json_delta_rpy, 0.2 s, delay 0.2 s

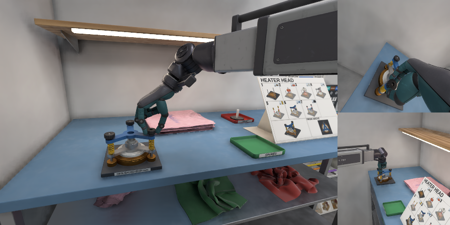R 516 391 116, -1 -1 -100, 10 99 -1, 21, tips 16 30 122, 24 65 122, 6 65 123, -8 28 67, -17 31 58. Base. Camera 72 425 291, 95 -18 -26, -18 -98 2

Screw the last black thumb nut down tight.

{"arm": {"position": {"x": 0.7, "y": 0.0, "z": 0.0}, "rotation": {"roll": -0.2, "pitch": -0.2, "yaw": -22.2}, "grip": 0.06, "ring": {"ring_x": 0.1, "ring_y": 0.4, "ring_z": -1.1}}}
